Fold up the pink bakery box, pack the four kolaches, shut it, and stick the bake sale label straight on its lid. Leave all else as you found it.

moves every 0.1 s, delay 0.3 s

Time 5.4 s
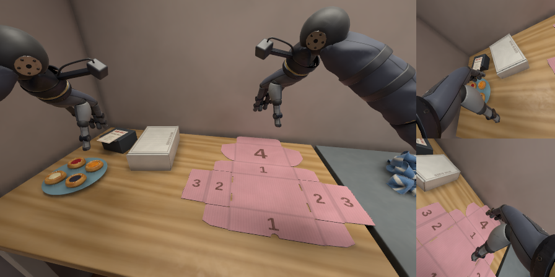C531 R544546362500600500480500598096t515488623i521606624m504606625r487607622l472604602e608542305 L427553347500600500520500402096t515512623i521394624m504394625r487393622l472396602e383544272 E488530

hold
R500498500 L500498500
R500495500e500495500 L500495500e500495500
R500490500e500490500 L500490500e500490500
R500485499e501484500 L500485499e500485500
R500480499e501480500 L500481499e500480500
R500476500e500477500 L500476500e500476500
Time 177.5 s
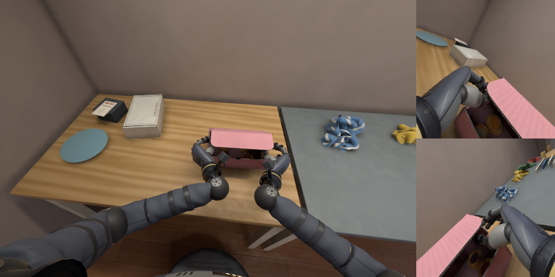C551 R562632347484533593597486522021t515528624i524565625m506565625r490541566l479539559e603622240 L503633357534532588591513460000t515463624i523448626m506451625r490457556l478459551e436625277 E503550

R516485503493489491500e533466501
R507485506492488490500
R503485507492487491500
R501486506492487491500 Lt496481492m500504498
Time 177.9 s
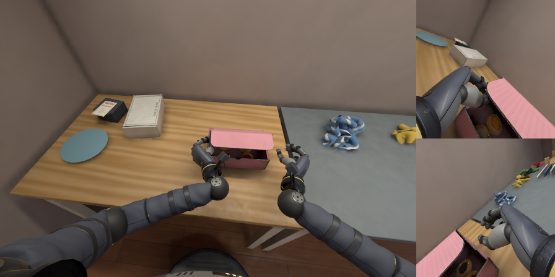C551 R574627340481537591595483527021t515529624i524565625m506565625r490541566l479539559e617610234 L503633357535532588591513460000t515463624i523448626m506451625r490457556l478459551e436625277 E503550

R501487506492487490500
R501486507492487490500
R501486507492487490500
R501486507492487490500
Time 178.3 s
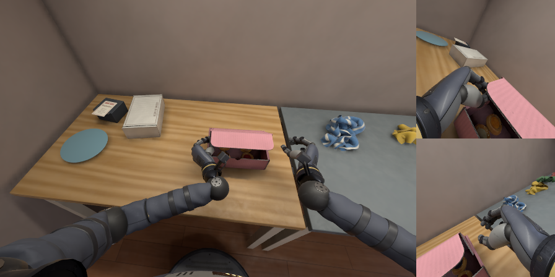C551 R576621342469552580583474549021t515529624i524565625m506565625r490541566l479539559e627597237 L503633357535532588591513460000t515463624i523448626m506451625r490457556l478459551e436625277 E503550

R500487507491487491500
R500487507491487491500
R499488508492487490500
R497489509492487490500
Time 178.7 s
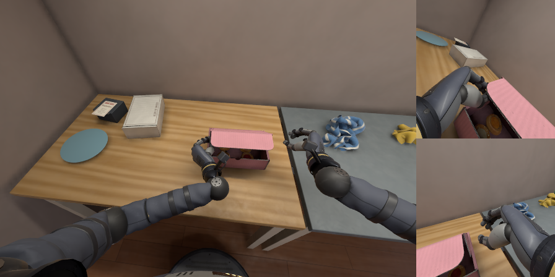C551 R576615345464566566568470567021t515529624i524565625m506565625r490541566l479539559e634585240 L503633357535532588591513460000t515463624i523448626m506451625r490457556l478459551e436625277 E503550

R495490510492487491500
R491492513492487491500
R487496515492487490500
R483498517492487490500
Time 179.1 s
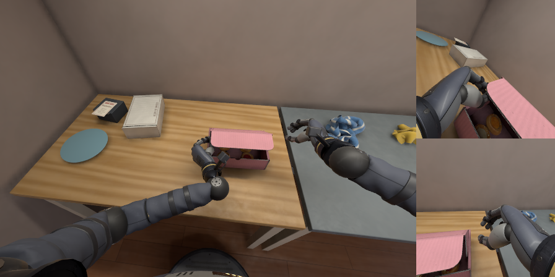C551 R576611347463577552552471581021t515529624i524565625m506565625r490541566l479539559e636577244 L503633357535532588591513460000t515463624i523448626m506451625r490457556l478459551e436625277 E503550

R480500518492487490500
R478501519492487490500 Lt496481492m500503498
R478501520492487491500
R478501520492487491500e481499538
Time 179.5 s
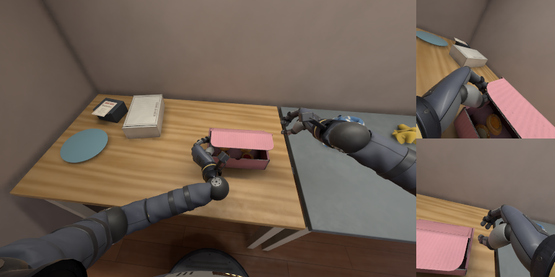C551 R571609353467589533528476593021t515529624i524565625m506565625r490541566l479539559e634578254 L503633357534532588591513460000t515463624i523448626m506451625r490457556l478459551e436625277 E503550

R478501519492487490500
R478501519492487490500
R478502520492487490500
R478502520492487490500
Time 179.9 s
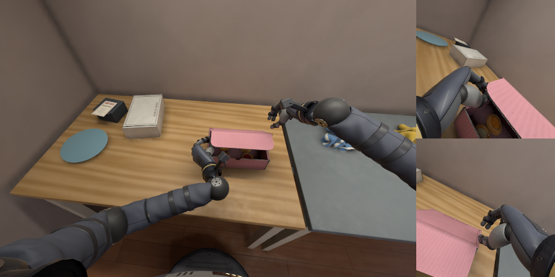C551 R561610361475596516507486599021t515529624i524565625m506565625r490541566l479539559e626580270 L503633357535532588591513460000t515463624i523448626m506450625r490457556l478459551e436625277 E503550

R477502519493487490500
R476502519493487491500
R475506518493488491500
R473516514494490493500
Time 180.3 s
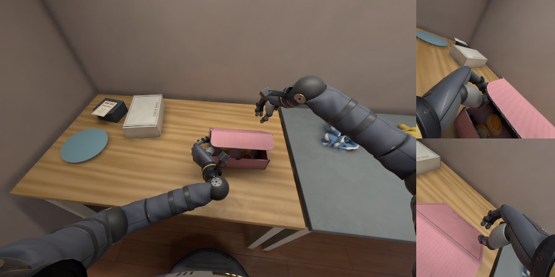C551 R552610369488599500486499599021t515529624i524565625m506565625r490541566l479539559e615578286 L503633357535532588591513460000t515463624i523448626m506450625r490457556l478459551e436625277 E503550

R471525509496493495500 Lt495481492i497514494m500502499
R475527504
R481523502
R489516500
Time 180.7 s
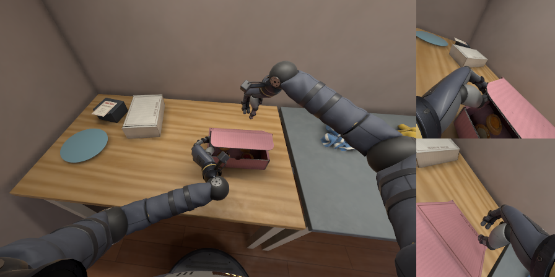C551 R542614376502599488469512594021t515529624i524565625m506565625r490541566l479539559e601576298 L503633357535532588591513460000t515463624i523448626m506450625r490457556l478459551e436625277 E503550

R494509500 Li497512495
R498504500
R499501500
hold
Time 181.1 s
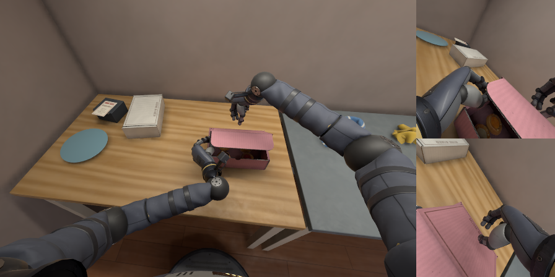C551 R534623377504599486467514593021t515529624i524565625m506565625r490541566l479539559e594580301 L503633357535532588591513460000t515463624i524448626m506450625r490457556l478459551e436625277 E503550

hold
R504502498t500505500i500496500m500495500
R507505496500499499500e508499496
R506507495i500496500m500495500 Li496514494
R502506495t500504500i500495500m500495500 Li497513495m500502500
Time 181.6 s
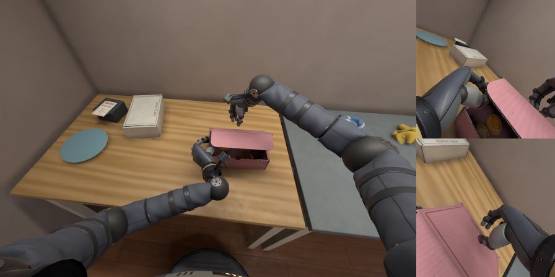C551 R533624377504599487467514593021t515529624i524565625m506565625r490541566l479539559e593580301 L503633357535532588591513460000t515463624i524448626m506450625r490457556l478459551e436625277 E503550

R499506494t500504500m500495500
R499506495t500504500i500495500m500495500
R500505496t500504500i500495500m500495500
R501504497t500504500i500495500m500495500
